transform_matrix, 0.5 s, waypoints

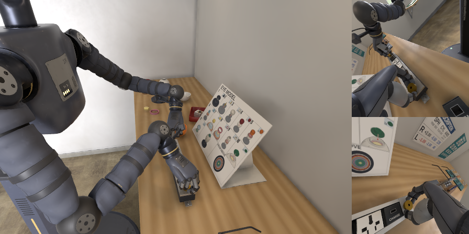R 481 -109 60, -1 1 -100, 76 -65 -1, 20, tips 14 28 124, 24 64 125, 6 63 124, -10 42 56, -22 42 51. L 441 175 60, 0 1 -100, 14 99 1, 20, tips 15 -30 124, 24 -65 125, 6 -65 125, -10 -42 57, -22 -41 51. Base. Camera 416 -594 610, 5 87 -49, 100 -6 -1
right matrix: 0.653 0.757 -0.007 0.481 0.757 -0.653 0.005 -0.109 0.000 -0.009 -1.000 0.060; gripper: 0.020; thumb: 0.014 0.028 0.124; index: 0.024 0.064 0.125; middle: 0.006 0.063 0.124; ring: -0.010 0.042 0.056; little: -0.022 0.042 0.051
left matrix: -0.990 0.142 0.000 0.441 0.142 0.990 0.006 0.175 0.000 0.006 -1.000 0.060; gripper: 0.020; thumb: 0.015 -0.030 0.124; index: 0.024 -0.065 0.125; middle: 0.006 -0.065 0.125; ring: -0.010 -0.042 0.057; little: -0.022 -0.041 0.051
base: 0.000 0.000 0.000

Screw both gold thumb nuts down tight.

right matrix: 0.712 0.702 0.001 0.481 0.702 -0.712 0.001 -0.109 0.002 0.000 -1.000 0.062; gripper: 0.005; thumb: 0.018 0.039 0.121; index: 0.023 0.059 0.123; middle: 0.006 0.060 0.123; ring: -0.011 0.043 0.056; little: -0.021 0.041 0.052
left matrix: -0.974 0.226 -0.006 0.441 0.226 0.974 -0.004 0.175 0.005 -0.006 -1.000 0.060; gripper: 0.006; thumb: 0.015 -0.037 0.122; index: 0.023 -0.059 0.123; middle: 0.006 -0.060 0.123; ring: -0.011 -0.042 0.056; little: -0.022 -0.042 0.051
